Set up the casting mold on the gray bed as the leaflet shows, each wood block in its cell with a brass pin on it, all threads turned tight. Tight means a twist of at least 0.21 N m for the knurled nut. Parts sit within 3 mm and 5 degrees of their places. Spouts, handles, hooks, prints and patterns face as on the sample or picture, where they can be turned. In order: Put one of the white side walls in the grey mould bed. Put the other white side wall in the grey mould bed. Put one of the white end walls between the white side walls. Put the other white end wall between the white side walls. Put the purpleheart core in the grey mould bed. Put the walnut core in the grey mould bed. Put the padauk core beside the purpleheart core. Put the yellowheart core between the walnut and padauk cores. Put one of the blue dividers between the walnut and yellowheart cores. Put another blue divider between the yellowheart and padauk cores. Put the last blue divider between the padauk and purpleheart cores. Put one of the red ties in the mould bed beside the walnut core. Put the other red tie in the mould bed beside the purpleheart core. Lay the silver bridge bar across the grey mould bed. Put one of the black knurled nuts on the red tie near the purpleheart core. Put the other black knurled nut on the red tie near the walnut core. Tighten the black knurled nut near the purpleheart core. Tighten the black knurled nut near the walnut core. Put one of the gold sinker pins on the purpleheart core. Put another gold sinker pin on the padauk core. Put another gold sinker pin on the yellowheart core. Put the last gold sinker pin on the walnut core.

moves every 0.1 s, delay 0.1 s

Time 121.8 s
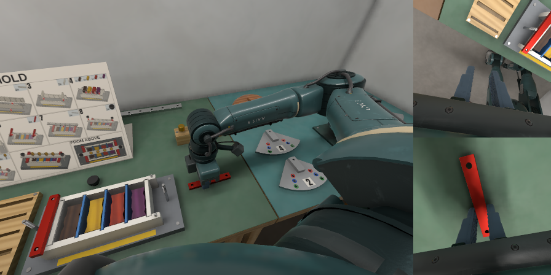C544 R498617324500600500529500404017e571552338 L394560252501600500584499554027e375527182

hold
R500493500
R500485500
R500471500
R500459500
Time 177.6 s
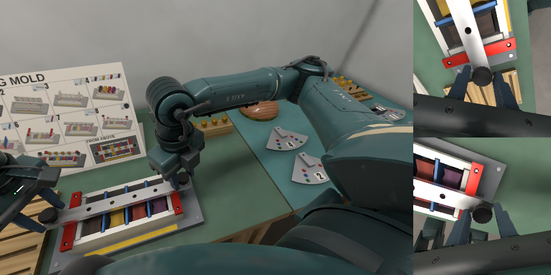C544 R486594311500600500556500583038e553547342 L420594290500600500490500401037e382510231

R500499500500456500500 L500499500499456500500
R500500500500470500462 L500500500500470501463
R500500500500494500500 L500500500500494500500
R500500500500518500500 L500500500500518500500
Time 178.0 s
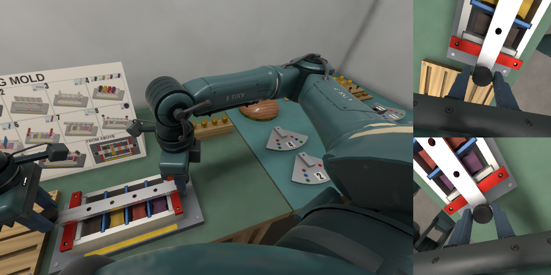C544 R486594311500600500504500600030e553546342 L420594290499600500544500410033e383508232

R500500500500538500500 L500500500500538500500e498504500
R500500500500550500500 L500500500500550500500
R500500500500555500500 L500500500500555500500
R500500499500555500500 L500500500500556500500
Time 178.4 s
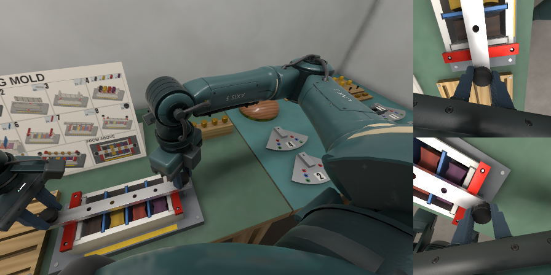C544 R486594311500600500559500580027e553546342 L420594290500600500486499401027e382509231

R500500499500556500500e501498500 L500500500500556499500e496507498
R500500499500556500500 L500500500500556499500
R500500499500556500500 L500500500500555500500
R500499499500556500500 L500500500500556500500
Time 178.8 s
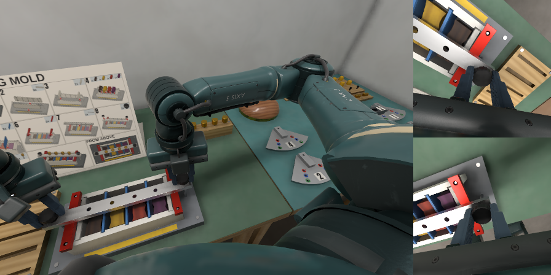C544 R486594311500600500598500521027e553546342 L420594290499600499424499436027e381513231

R500499499500556500500 L500500499500557499500e497506498
R500499499500556500500 L500500499500556499500
R500499499500556500500 L499500499500555499500
R500499499500556500500e500498500 L499500499500556499500e497505497
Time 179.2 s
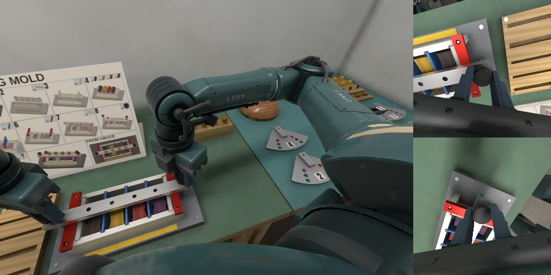C544 R486594311500600499574500433027e553547342 L420594290499600499403499524027e379516231

R500499499500556500500 L499499500500556499500
R500499500500556500500 L499499500500556499500
R499499500500555500500 L499499500500555499500
R499499500501556500500 L499499500499555499500e498504499
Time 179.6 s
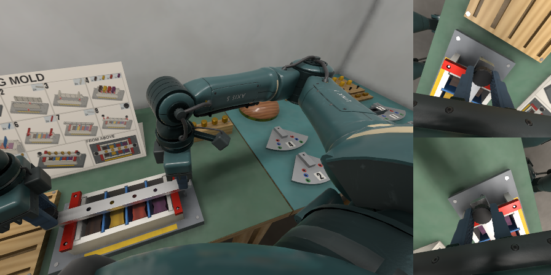C544 R486594311500600499500499400027e554547342 L420594290499600500453499588027e378519230

R499499500501556500500 L499499500499555500500
R500499500500556500500 L499499500499556500500
R500499500500556500500e500498500 L499499500499556500500e499503500
R500499500501555500500 L499499500499556500500
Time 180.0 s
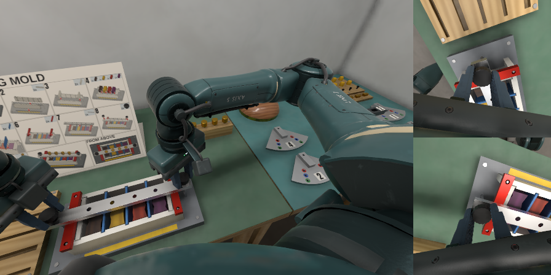C544 R486594311500600499426499432027e554548342 L420594290499600500533500594027e377522230

R500499500500556500500 L499499500500556500500
R500499500500556500500 L499499500500555500500e499503499
R500499500500556500500 L499499501500556500500
R500499500500554500500e499498500 L499499501500554500500
